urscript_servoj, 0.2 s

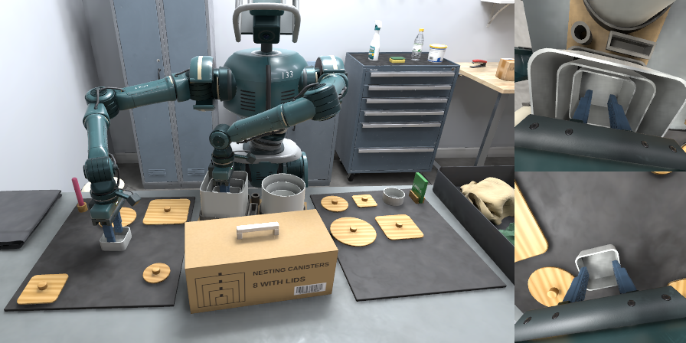R joints 78 71 -94 88 -94 75 -69, 449 -447 42, 0 0 -100, 100 -6 0, 44. L joints 98 -15 -111 91 -82 67 5, 295 -142 61, -1 1 -100, 99 -15 -1, 29. Torso joints 429. Base. Camera 1257 -84 696, -87 4 -49, 4 100 0
servoj([1.3648, 1.2390, -1.6334, 1.5375, -1.6345, 1.3134, -1.1977]) # right
rq_move(153) # right
servoj([1.7026, -0.2677, -1.9438, 1.5944, -1.4345, 1.1717, 0.0853]) # left
rq_move(188) # left
set_torso([0.429])
set_base([0.000, 0.000, 0.0000])

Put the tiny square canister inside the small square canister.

servoj([1.3794, 1.2463, -1.6242, 1.5479, -1.6313, 1.3368, -1.1962]) # right
rq_move(148) # right
servoj([1.7168, -0.2620, -1.9280, 1.6022, -1.4233, 1.1835, 0.0848]) # left
